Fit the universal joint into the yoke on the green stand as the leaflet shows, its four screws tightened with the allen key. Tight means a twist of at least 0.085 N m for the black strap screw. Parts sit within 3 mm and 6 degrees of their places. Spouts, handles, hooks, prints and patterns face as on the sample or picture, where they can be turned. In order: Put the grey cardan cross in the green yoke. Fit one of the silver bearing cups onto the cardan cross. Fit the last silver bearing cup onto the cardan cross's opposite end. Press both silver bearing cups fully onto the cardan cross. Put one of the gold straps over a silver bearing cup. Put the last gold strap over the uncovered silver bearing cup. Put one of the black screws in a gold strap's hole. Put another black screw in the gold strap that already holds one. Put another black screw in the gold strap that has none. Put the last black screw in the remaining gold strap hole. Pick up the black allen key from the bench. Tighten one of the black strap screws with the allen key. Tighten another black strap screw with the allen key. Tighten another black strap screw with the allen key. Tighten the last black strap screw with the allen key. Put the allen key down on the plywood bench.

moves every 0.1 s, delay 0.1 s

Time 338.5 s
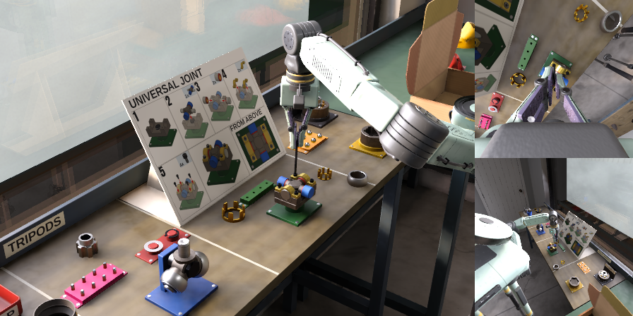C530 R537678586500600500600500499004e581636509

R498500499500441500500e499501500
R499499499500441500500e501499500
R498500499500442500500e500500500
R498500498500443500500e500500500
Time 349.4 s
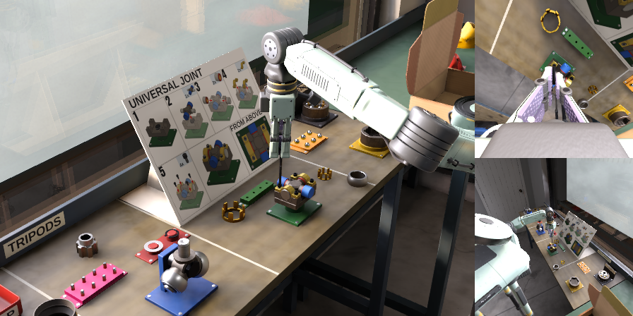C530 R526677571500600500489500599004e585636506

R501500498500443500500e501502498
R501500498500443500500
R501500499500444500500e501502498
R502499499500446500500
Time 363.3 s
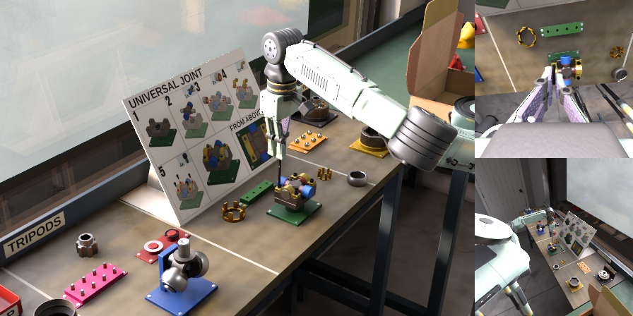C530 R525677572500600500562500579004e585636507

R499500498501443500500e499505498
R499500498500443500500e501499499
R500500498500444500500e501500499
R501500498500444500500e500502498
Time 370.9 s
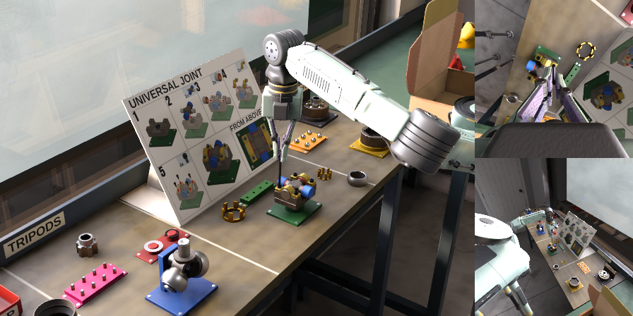C530 R526678570500600500401500513004e586637505

R500505500
hold
hold
hold
R499500500500518500500
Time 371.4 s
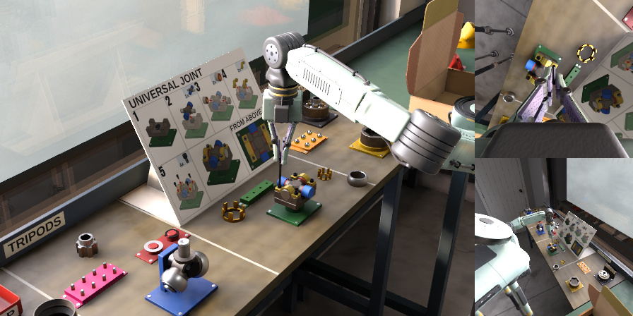C530 R526679570500600500401500511004e586637505

R498500500500537500500
R498500501500551500500
R498500501500556500500e488521499
R499500502500558500500e494510500
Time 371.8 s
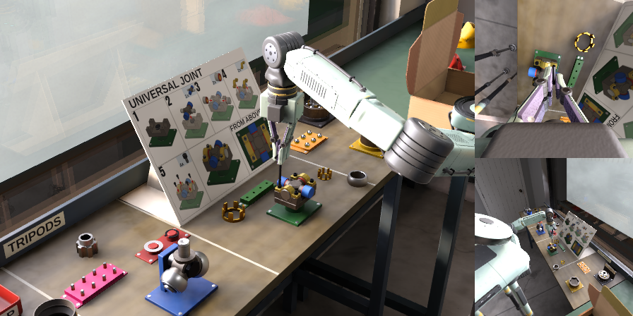C530 R526679570500600500414500550004e583643505

R499500502500557500500e497504501
R499500502500558500500e499500501
R500500502500558500500e499501500
R500500502500559500500e501498500
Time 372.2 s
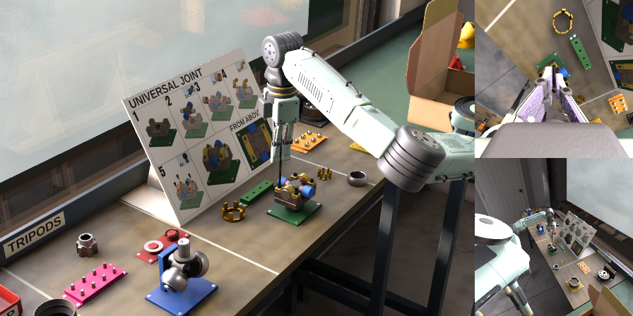C530 R525679571500600500477500597004e580646505

R501500502500559500500e500500500
R501500502500558500500e500500500
R501500502500559500500e499501500
R502500501500558500500e501499500
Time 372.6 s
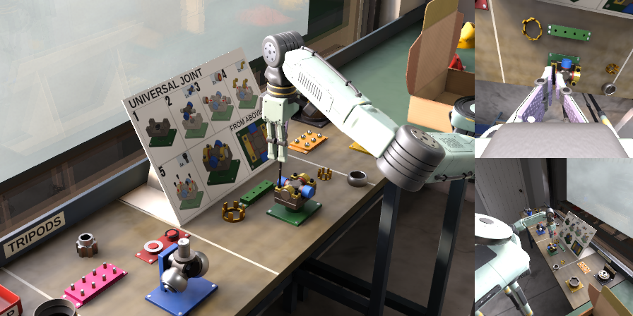C530 R526679572500600500557500582004e580646505

R502500501500560500500e500500500
R502500501500559500500e501500499
R502500500500558500500e500500500
R502500500500558500500e502499499
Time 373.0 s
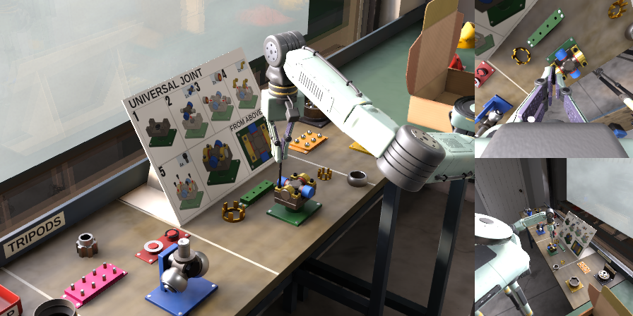C530 R526679572500600500599500514004e580646505

R502500499500558500500e501501499
R502500499500558500500e501500499
R502500499500559500500e501502498
R501500498500560500500e501500499
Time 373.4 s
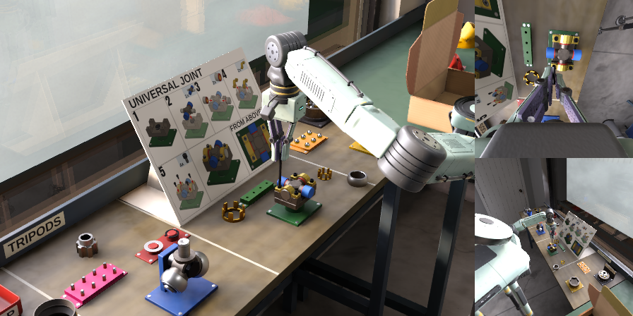C530 R527679572500600500578500438004e581646505

R501500498500556500500e501501499
R500500498500548500500e500503499
R500500499500536500500e503495500
R500497500500516500500
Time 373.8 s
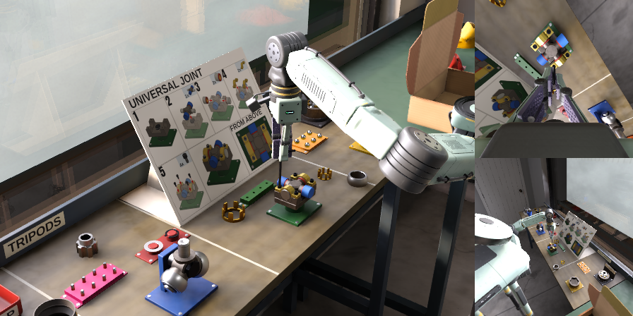C530 R528679571500600500512500401004e581646504

R500495500500497500500e506487501
R500494501500480500500e506486502
R500497501500468500500e504490502
R500500501500461500500
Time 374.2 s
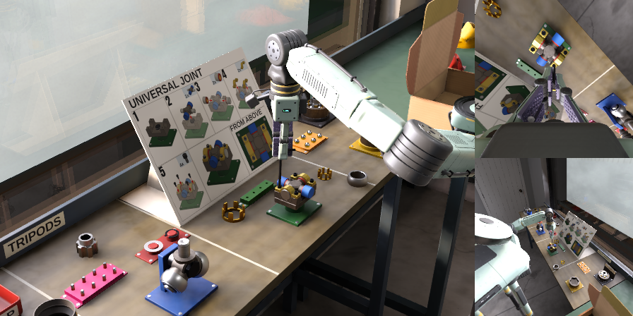C530 R528678571500600500509500400004e583642505

R499500501500456500500
R499500502500454500500e508484503
R499500501500456500500e502493502
R499500501500465500500
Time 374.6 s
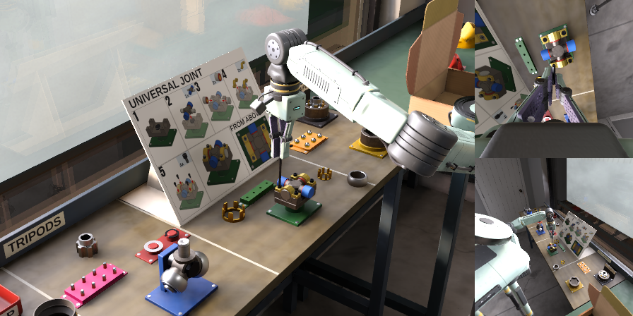C530 R527678572500600500563500423004e585637506

R499500500500476500500
R500503500500488500500
R500505500
R500505500
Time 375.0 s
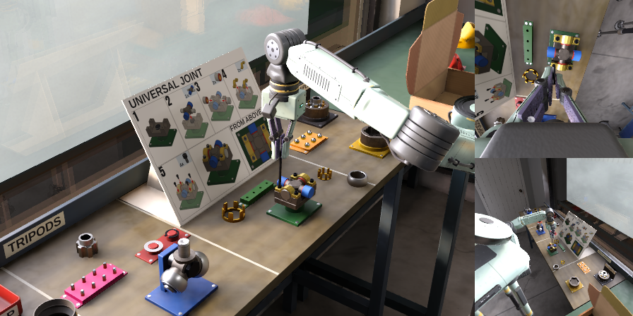C530 R527678572500600500587500451004e585636506

R500502500500500500500
hold
hold
R501500500500514500500
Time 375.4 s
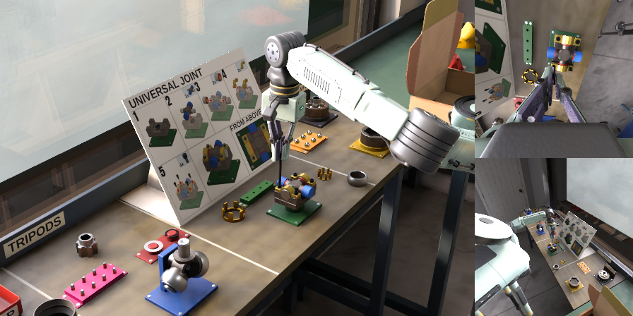C530 R527679572500600500588500452004e585637506

R501500500500528500500
R501500499500538500500e493516497
R501500499500541500500
R501500499500543500500e493516498
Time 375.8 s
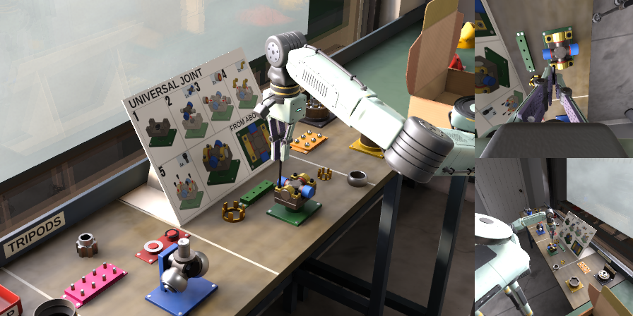C530 R527679572500600500563500423004e583641505

R501500499500543500500
R500500499500535500500e499504499
R500500499500524500500e505493499
R500500500500516500500
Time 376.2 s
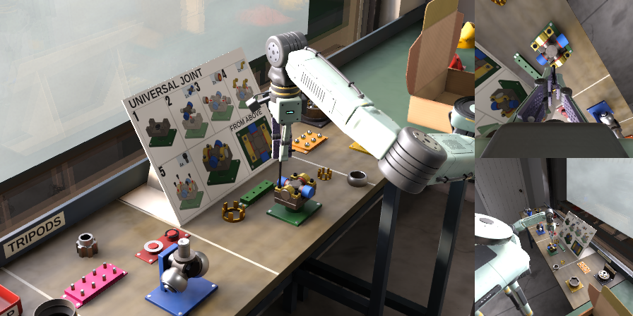C530 R528679571500600500517500401004e581646504

R500500500501512500500
hold
R500500500501504501500
hold
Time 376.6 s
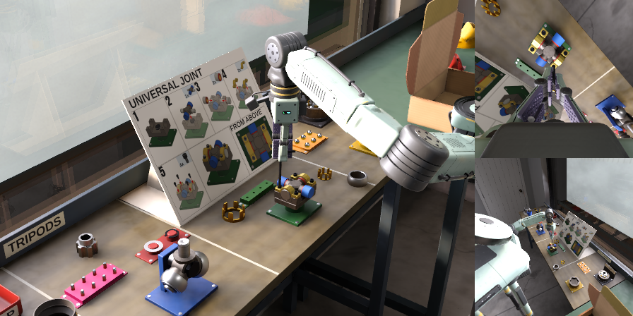C530 R527679571500600500506500400004e582645504

hold
R501500501501500501500e503497499
R502500501501498503500
R503500501500495505500
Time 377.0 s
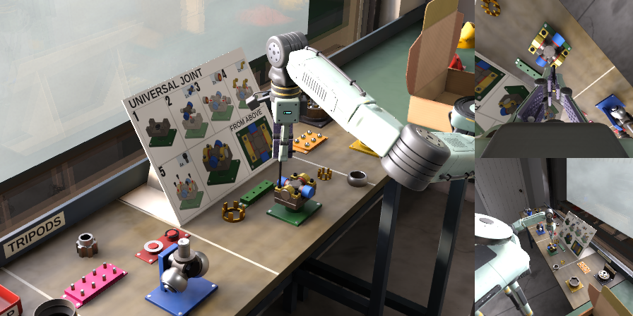C530 R528679571499600500506500400004e582645504

R503500501500493505500
R503500501500493504500
R502500501500493503516
hold
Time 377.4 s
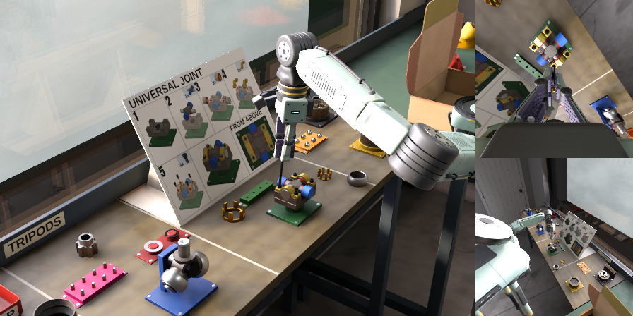C530 R529679572493600499515500401005e585643502

hold
hold
R500499499
R501493500
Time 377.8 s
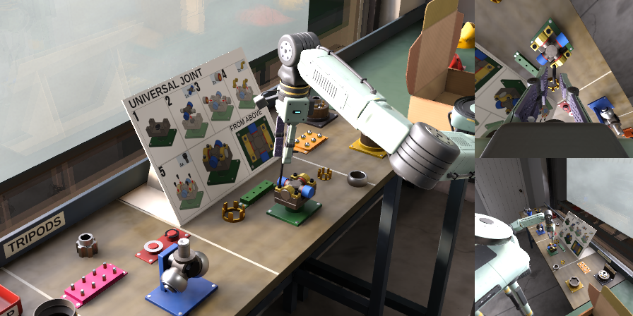C530 R529679572492600499518500402022e585643502

R501486500
R502481498504497497500e503493501
R501480496508494495500
R501486494511491493500
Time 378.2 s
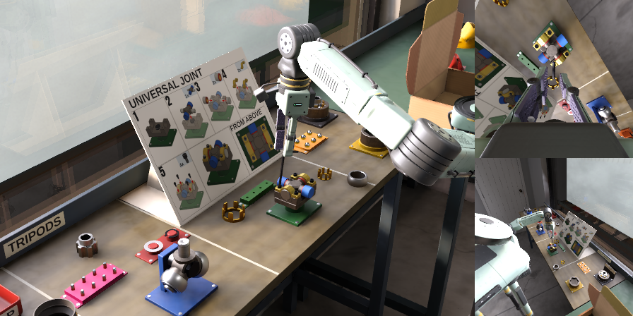C530 R530673571495600502520503402022e586641503

R500493494513490492500
R499497493514490490500
R499498493514490490500e504515491
R500499493514490491500e506515490
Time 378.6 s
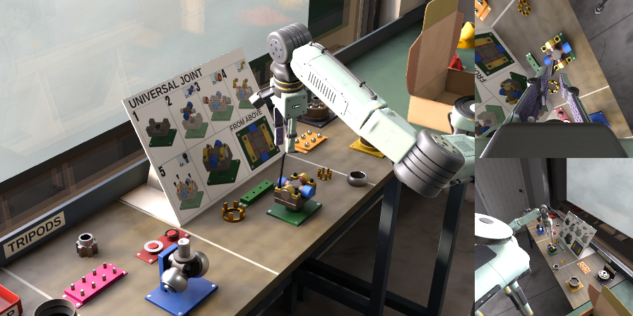C530 R530670569505598521535518408022e587645500

R500498493514489491500e506516490
R499498493514489491500e505518490
R499498493514489491500e506518490
R499498494514490491500e507518490
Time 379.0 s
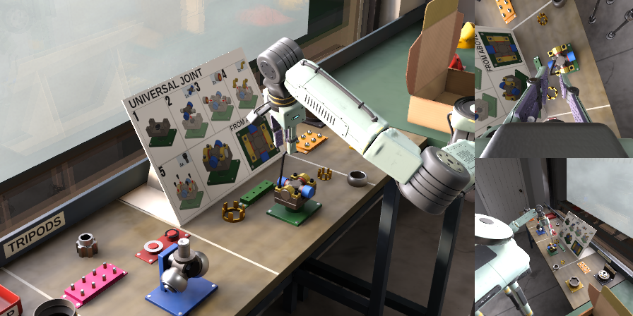C530 R529670566512591541551529419022e589652496

R499498494515490490500e506519491
R499499494515490490500e509520490
R499500493515489491500
R500501494514489491500
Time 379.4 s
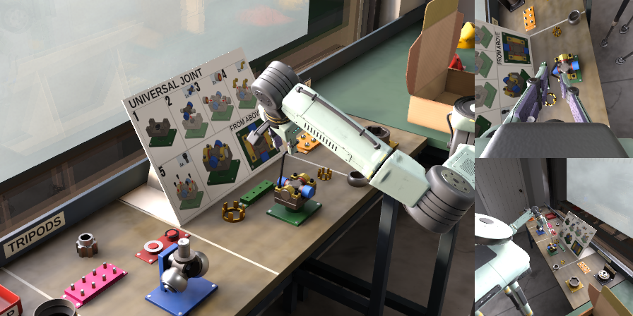C530 R529669563516578561566537435022e592659492

R500501495514490491500
R499502495514490490500
R499503495514489490500e514522491
R500504496514489491500e516523491
